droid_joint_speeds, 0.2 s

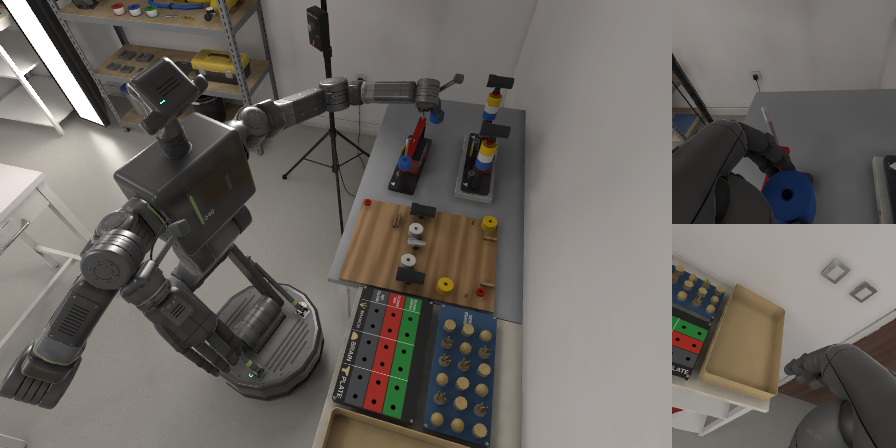R joints 98 64 -48 115 -95 109 -134, 381 -305 450, 0 0 -100, 100 0 0, 96, tips 15 -12 123, 21 106 124, 4 106 125, -13 107 122, -28 104 102. L joints 52 74 -36 71 31 -102 123, 385 745 241, 30 29 -91, 69 -72 0, 39, tips 15 -18 124, 23 -71 125, 6 -72 125, -10 -43 56, -22 -42 51. Torso joints 382. Base. Camera 743 -402 1126, -36 50 -79, 84 54 -5

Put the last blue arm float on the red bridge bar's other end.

[0.00, 0.00, 0.00, 0.00, 0.00, 0.00, 0.00, 0.00, 0.000, 0.000, 0.000, 0.000, 0.000, 0.000, 0.000, 0.000, 0.000, 0.000, 0.000, 0.000, 0.000, 0.000, 0.000, 0.39, -0.06, 0.05, -0.57, -0.31, -0.19, -0.15, 0.75, 0.000, 0.000, 0.000, 0.000, 0.000, 0.000, 0.000, 0.000, 0.000, 0.000, 0.000, 0.000, 0.000, 0.000, 0.000, 0.000, 0.000, 0.000, 0.00]
